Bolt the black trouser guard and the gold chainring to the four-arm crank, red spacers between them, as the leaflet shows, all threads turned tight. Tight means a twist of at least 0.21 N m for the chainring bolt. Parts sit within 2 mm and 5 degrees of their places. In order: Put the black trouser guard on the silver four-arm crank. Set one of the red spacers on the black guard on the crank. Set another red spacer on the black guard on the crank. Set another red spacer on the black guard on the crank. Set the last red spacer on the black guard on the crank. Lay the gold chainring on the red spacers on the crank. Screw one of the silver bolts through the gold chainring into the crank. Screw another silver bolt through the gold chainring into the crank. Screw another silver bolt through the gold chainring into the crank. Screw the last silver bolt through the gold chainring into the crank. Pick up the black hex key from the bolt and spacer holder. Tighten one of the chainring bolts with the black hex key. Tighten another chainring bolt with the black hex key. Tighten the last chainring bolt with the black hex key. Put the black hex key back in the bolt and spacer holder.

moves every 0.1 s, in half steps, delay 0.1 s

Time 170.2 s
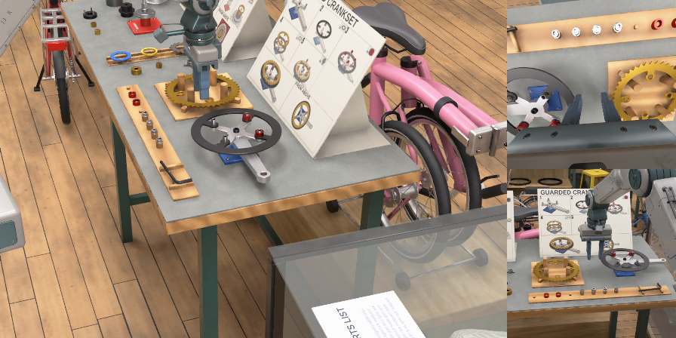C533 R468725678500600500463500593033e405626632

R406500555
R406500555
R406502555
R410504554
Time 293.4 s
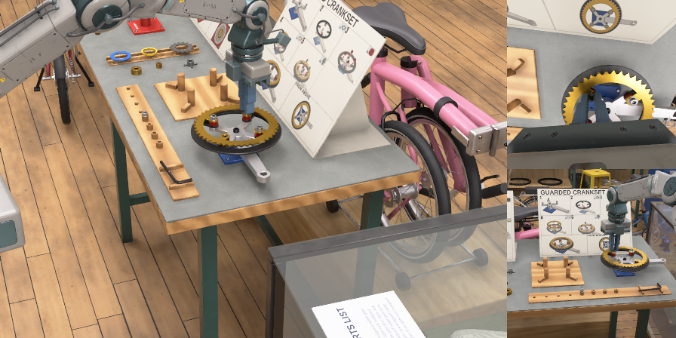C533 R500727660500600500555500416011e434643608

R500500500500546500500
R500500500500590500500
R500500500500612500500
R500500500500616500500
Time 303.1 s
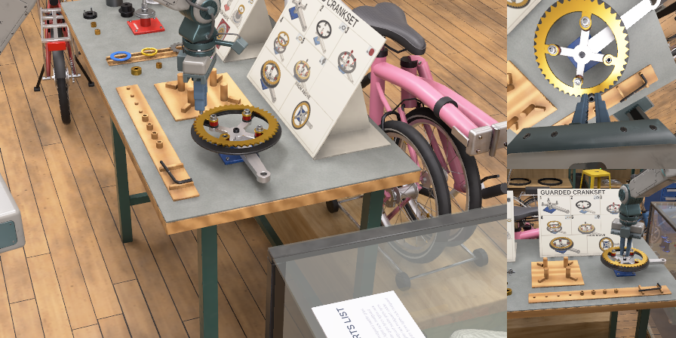C533 R478718644500600500505500400011e414620599

R554504448500422500500
R547506455499454498500e533526459
R530508473499480498500e525520466
R514508488e516514481
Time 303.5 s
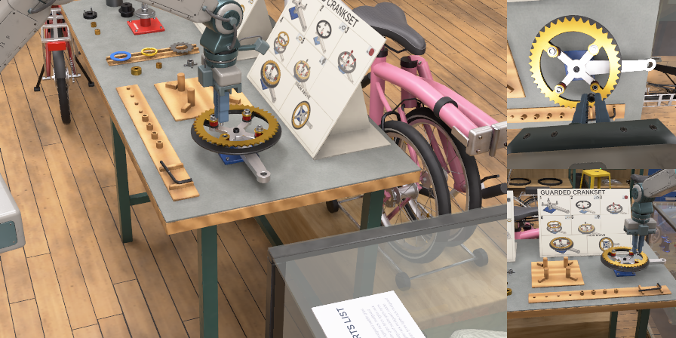C533 R488719635500600500543500410011e421625591

hold
R498502501500500500500
R500500500
hold
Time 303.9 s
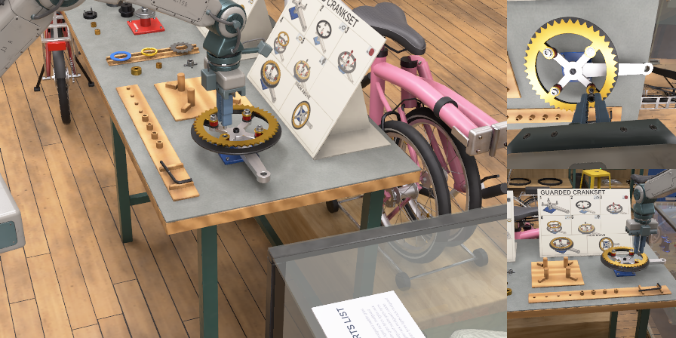C533 R489720635500600500543500410011e422626590

hold
R498508501
R498518501e512510493
R501522502e514514488
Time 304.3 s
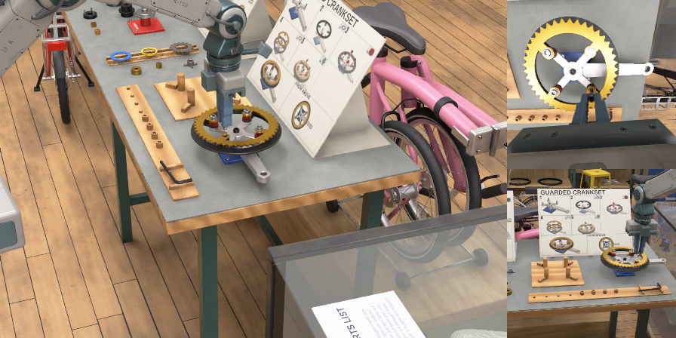C533 R489722635500600500543500410011e423626590

R502518499e513512488
R500516500
R498514501
R498510501
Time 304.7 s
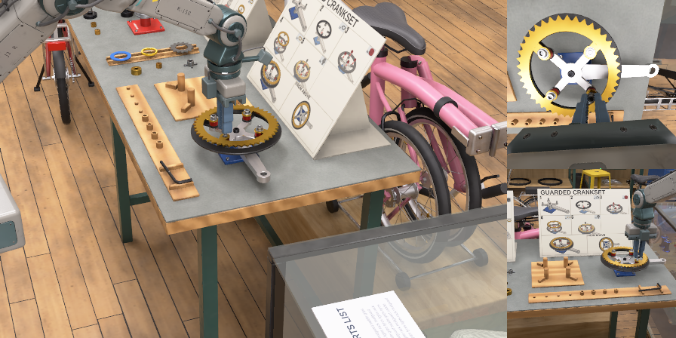C533 R489725635500600500543500410011e425628588

hold
hold
hold
R500504500
R500510500500508500500
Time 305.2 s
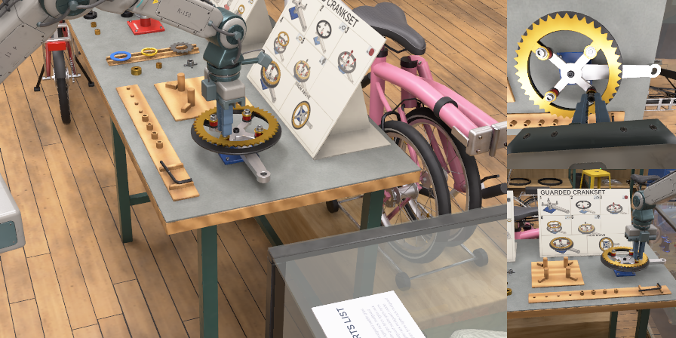C533 R489726635500600500543500410011e425629588

R500510500501548502500
R500504500501594502500
R500504500500620500500
R500504500500626500500
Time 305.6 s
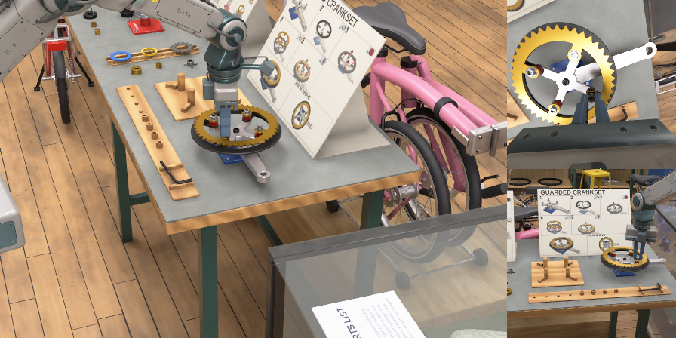C533 R489727635500600500489500401011e424627593

R500504500500626500500
R500504500500626500500
R500504500500626500500
R500504500500626500500
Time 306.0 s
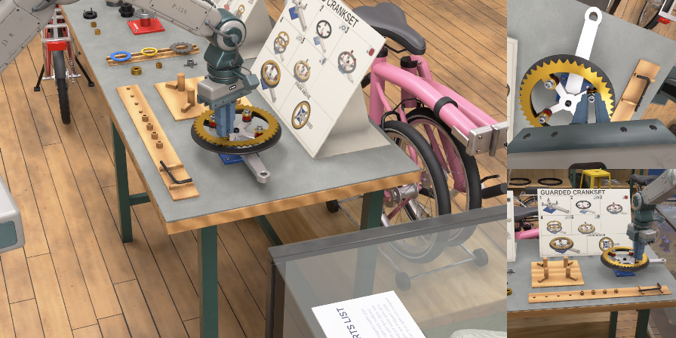C533 R489727635500600500416500446011e421625600

R500504500500626500500
R500504500500626500500
R500504500500626500500
R500504500500626500500
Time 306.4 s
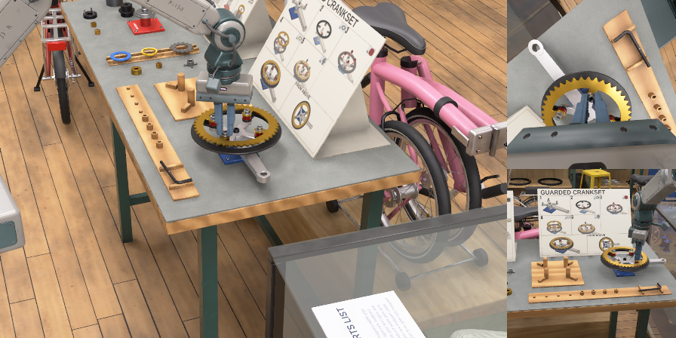C533 R489727635500600500405500532011e418625607

R500504500500626500500
R500504500500626500500
R500504500500626500500
R500504500502626499500
